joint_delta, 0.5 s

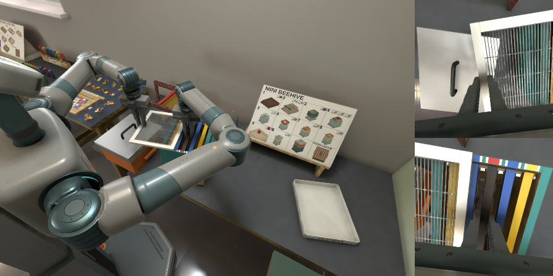R joints 89 12 -86 97 89 -94 47, 565 35 203, 0 0 -100, 61 -80 0, 18. L joints 90 53 -81 138 97 -96 123, 415 233 233, 0 0 -100, 60 -80 0, 19. Torso joints 744. Base. Camera 157 -557 902, 47 53 -71, 75 -66 1

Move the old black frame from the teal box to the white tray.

R516500513499518485500482 L500501501502500502500481 B500500500
